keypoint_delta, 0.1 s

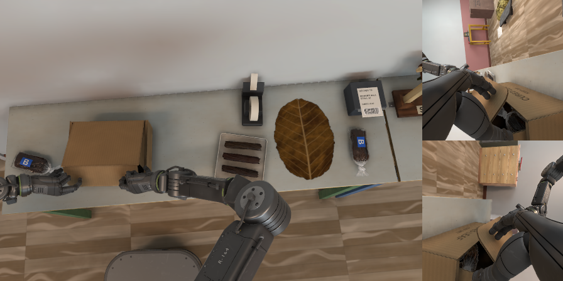R -244 1095 192, -42 68 60, -85 -6 -52, 59, tips 13 4 105, 20 76 105, 5 75 105, -8 34 55, -18 33 50. L -449 1096 186, 39 69 61, -87 6 49, 60, tips 13 -3 105, 20 -76 105, 5 -75 105, -8 -34 55, -18 -33 49. Base. Camera 1231, -1 96 26, 100 1 0

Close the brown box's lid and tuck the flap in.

R515473523471507481491504469t500500500i500500500m500500500r500500500l500500499 L482473524532508482511504468t500500500i500500500m501499500r500500500l500501501
